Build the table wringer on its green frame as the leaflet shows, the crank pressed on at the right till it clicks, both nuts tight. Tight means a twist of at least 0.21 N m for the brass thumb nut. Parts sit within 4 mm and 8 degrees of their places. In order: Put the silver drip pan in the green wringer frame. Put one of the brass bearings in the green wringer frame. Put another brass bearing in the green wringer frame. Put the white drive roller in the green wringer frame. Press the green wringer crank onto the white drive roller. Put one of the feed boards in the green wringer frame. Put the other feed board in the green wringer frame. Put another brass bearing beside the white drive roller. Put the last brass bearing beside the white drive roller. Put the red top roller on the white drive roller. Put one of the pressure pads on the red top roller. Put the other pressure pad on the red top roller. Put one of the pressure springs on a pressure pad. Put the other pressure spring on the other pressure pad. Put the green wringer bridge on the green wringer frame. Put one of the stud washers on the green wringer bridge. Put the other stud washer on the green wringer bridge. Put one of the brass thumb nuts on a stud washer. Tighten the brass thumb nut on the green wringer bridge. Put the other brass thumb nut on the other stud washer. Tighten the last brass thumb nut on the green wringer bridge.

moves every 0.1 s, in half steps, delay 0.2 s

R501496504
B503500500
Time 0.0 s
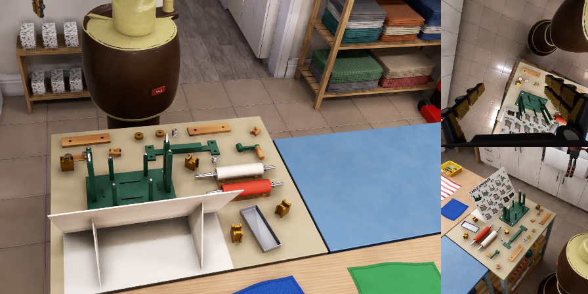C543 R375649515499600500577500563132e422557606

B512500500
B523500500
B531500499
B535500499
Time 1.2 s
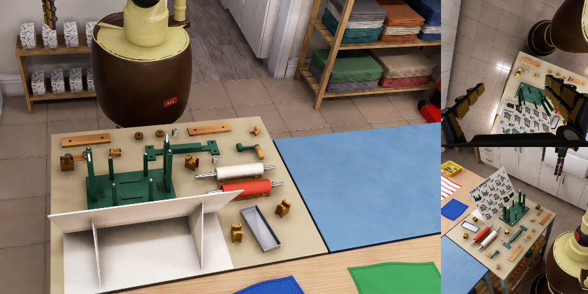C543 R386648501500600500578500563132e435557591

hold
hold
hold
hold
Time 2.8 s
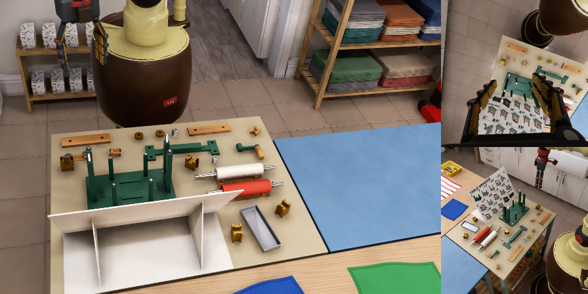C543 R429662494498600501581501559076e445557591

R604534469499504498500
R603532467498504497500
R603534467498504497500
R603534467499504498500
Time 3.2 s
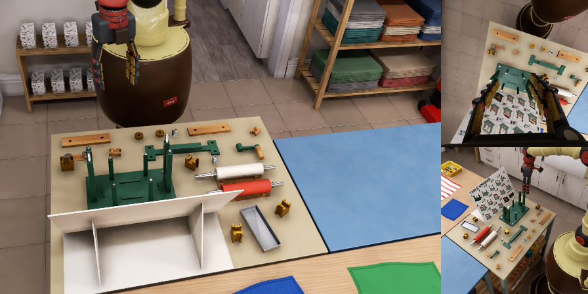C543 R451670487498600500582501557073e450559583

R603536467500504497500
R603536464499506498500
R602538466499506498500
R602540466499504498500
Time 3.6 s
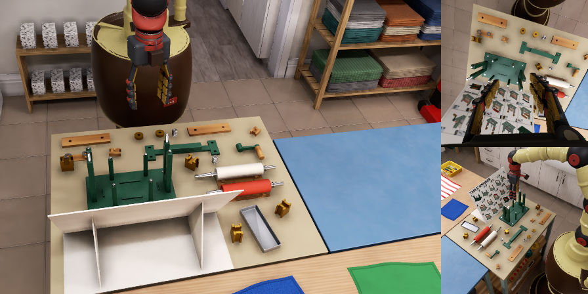C543 R473678479498600501584501554073e457564572

R601540464498504497500
R599540462498504497500
R598542464499504498500
R597544462499504498500
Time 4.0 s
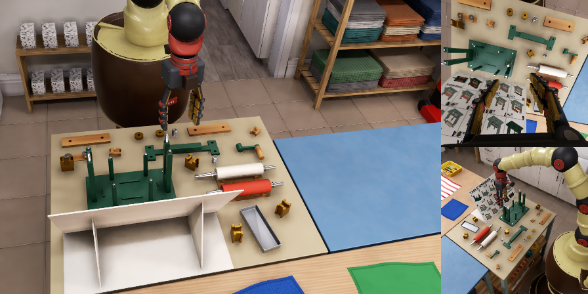C543 R494687471499600500586501551073e467572561

R598544461499506498500
R595546460
R594548459498504497500
R591550458498504497500
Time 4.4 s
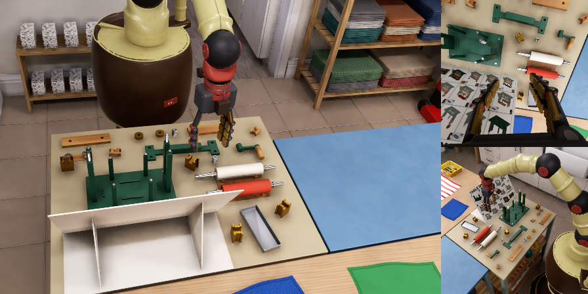C543 R514696462498600501588501548073e478582550

R590552457499504498500
R587558456497504500500
R586562455496504498500
R579568455498504497500
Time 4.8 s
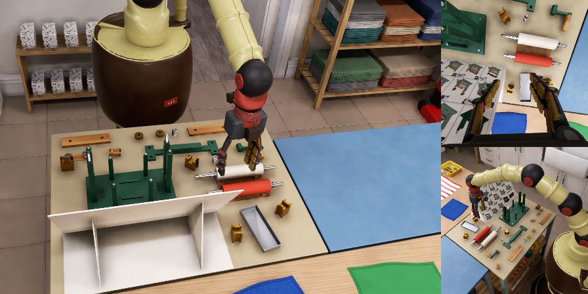C543 R533708453498600501589501545073e490598540

R572570456
R554572459499502498500
R538566464
R521552474496502498500
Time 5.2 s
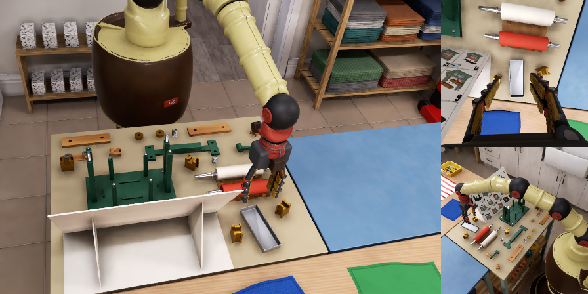C543 R549723444498600501590501543073e500619530

R508536484
R500522493
R497516500499500498500
R497510502
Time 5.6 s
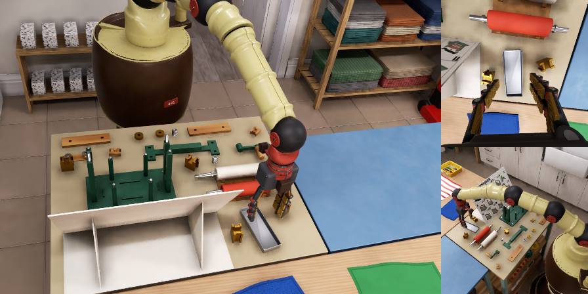C543 R552732440499600500591501542073e502628527

hold
hold
hold
hold
hold
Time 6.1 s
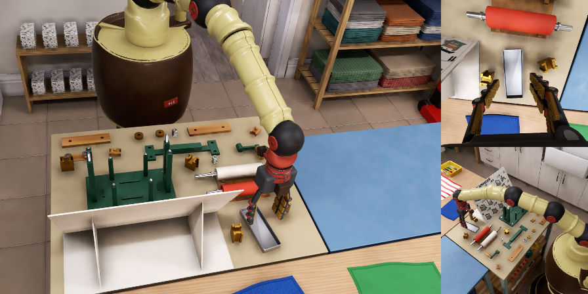C543 R552733439499600500591501542073e502629527

R498496504
R496494505
hold
R498494504
hold
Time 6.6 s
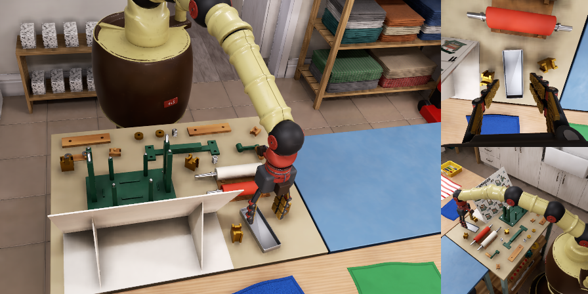C543 R551733440499600499591501542073e502628527

hold
R499518498
R499538496
R498550494
R501540494500500500474
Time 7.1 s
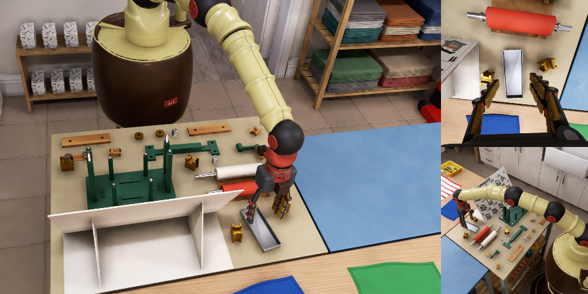C543 R551736439499600500591501542073e503632526

R499526498
R498514501
R497504502
R498500504
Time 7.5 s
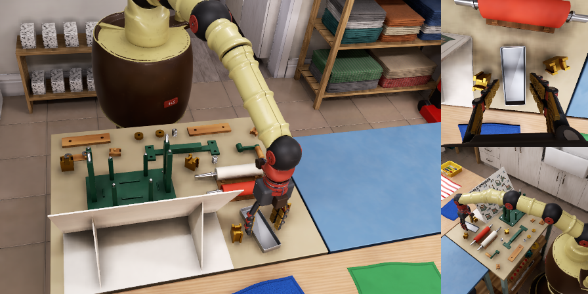C543 R552744438499600500591501542072e503638525

hold
hold
hold
R498466504500498500500
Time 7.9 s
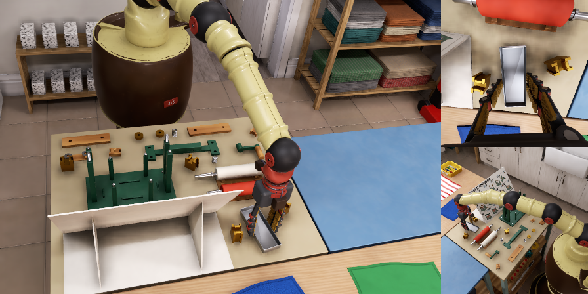C543 R552745438499600500591501542055e503639524

R495432504500494500500
R489398506499486498500
R478388511500478500500
R465384514500472500500
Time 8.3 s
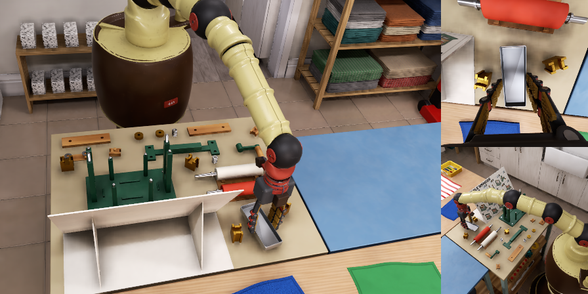C543 R551737438499600500589501545055e502630526

R452390516503470500500
R439400519503466500500
R427408520501464502500
R418416524500462500500
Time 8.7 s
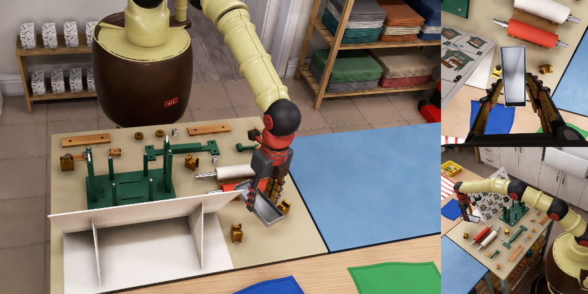C543 R544714441500600500578500562055e495612531

R411422528501460502500
R403430531501460502500
R400438530501458502500
R399448532503458500500
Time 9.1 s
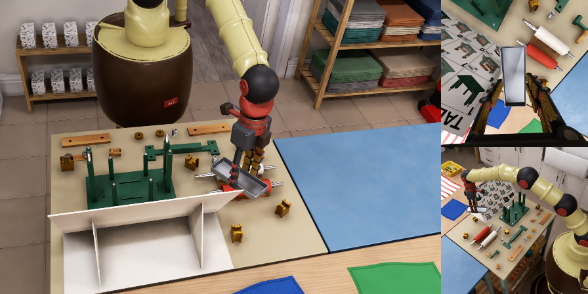C543 R527698446500600499558501582055e484594540

R394456532501458502500
R391464532501458502500
R389470536501458502500
R388478535501460502500
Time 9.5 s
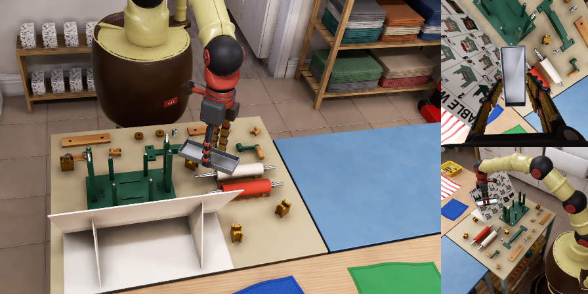C543 R506688452500600499531501595055e472582548

R388488535501462502500
R388500535501462502500
R389512536501464502500
R395530534500468503500
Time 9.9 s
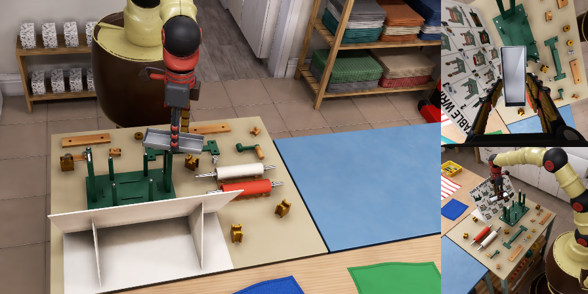C543 R483685459501600500503500600055e461575555

R406550531500470503500
R433568524500474503500
R459582516501480502500
R483584508
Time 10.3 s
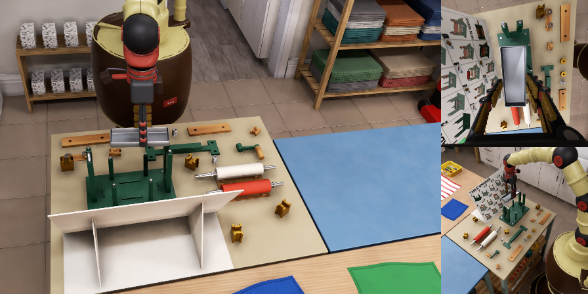C543 R462693465500600500479500598055e454574557

R495580504498496501500
R500574503
R499574506
R501574504
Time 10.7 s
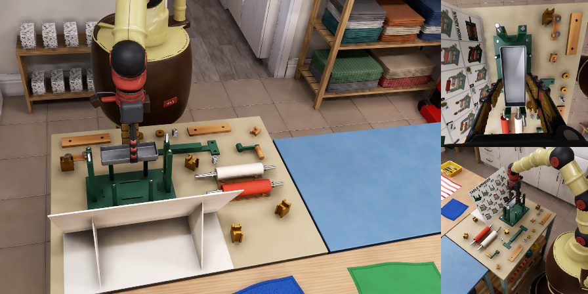C543 R459711466499600500472500596055e454580550

R500574503
R500568503
R501558504
R501544504
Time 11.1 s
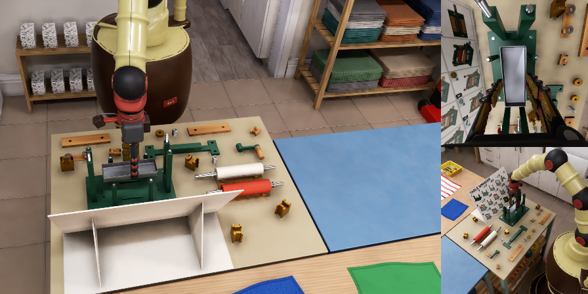C543 R458727466499600500472500596055e454588543

R501532504
R500522503
R500516503
hold
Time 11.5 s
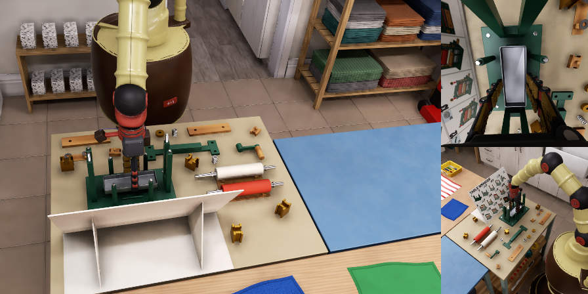C543 R459737466500600500472500596055e454592539

hold
hold
R500496503
hold
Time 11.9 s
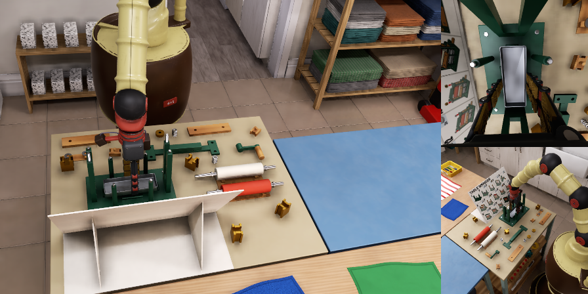C543 R458739466500600500472500596055e454593539

hold
R501496502
hold
hold
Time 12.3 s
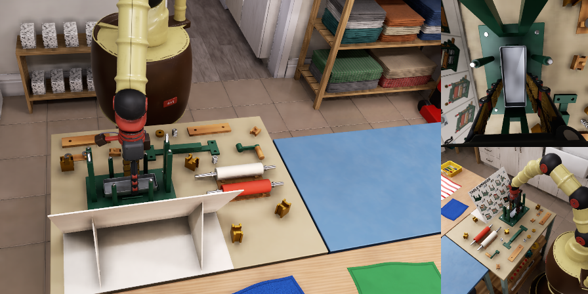C543 R459739466500600500472500596055e454593539

hold
R501496502
R503500500
R503502500500502503500
R502504503
R501504504
R501506504
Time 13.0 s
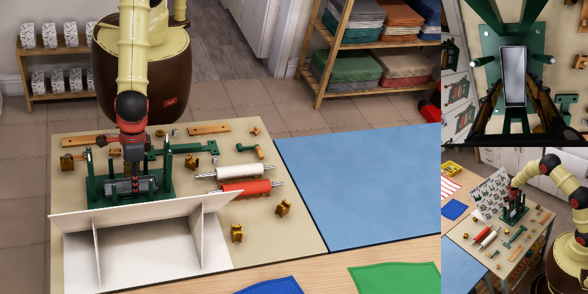C543 R459740466498600500473500596055e455594538

R500502503
hold
R500496503
hold
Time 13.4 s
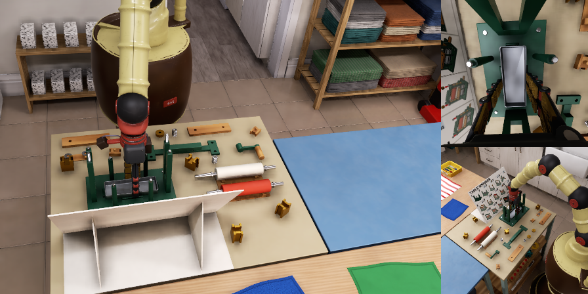C543 R459742466498600500473500596055e455595537

hold
R500498503500500500515
R500498503500500500511
hold
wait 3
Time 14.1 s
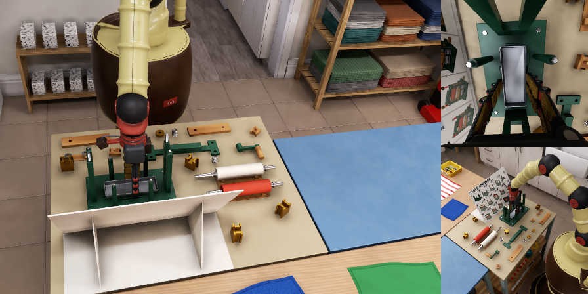C543 R459742466499600500473500596056e455595537

hold
hold
hold
hold
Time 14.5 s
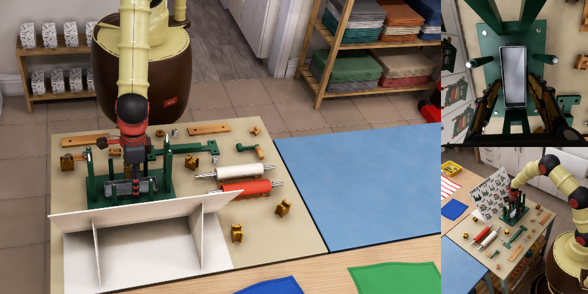C543 R459742466499600500473500596066e455595537

R501466502
R501436502500500500476
R500416503
R500416513500502500500
R502410526500510500500
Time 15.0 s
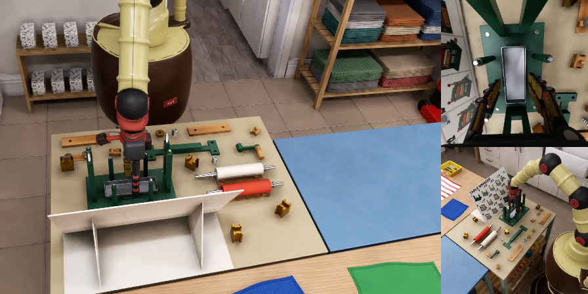C543 R459734466498600500473500596066e455589542

R507406542502518499500
R520410560502526499500
R536420573502530499500
R554442582501534502500
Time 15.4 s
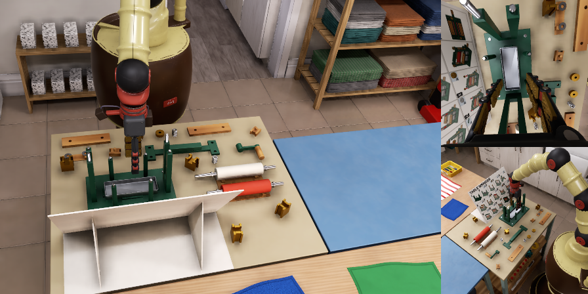C543 R460716472499600499482501598049e455577555

R568466584503536500500
R582494581503538500500
R587514572502538499500
R589536561502536499500e541504501
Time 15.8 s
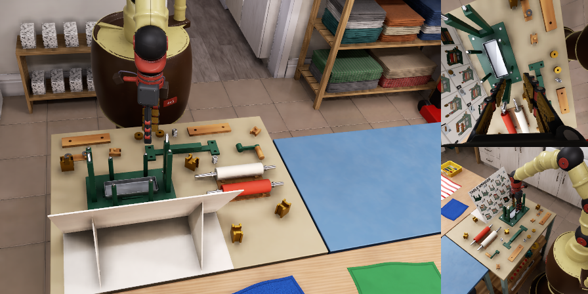C543 R472706488499600499507501600042e459569569

R586554550502536499500e544516482
R579572531502534499500e548532461
R569584515500532497500e549548448
R550580497500526497500e541552444
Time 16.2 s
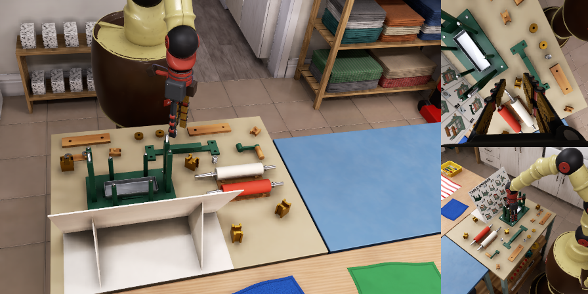C543 R490715499498600500532501595042e468572568

R529568488500518497500e532548446
R514546485500510497500
R504526489499506498500
R501510494
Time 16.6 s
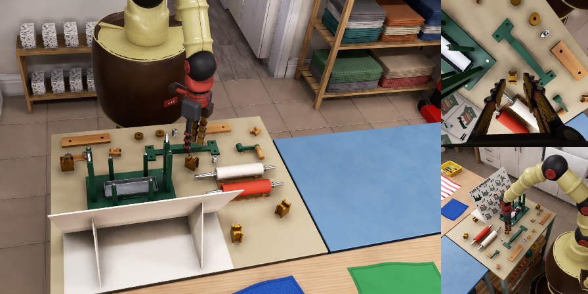C543 R500730498499600501547500588042e475580558

hold
hold
R498520501
R498540501500498500474
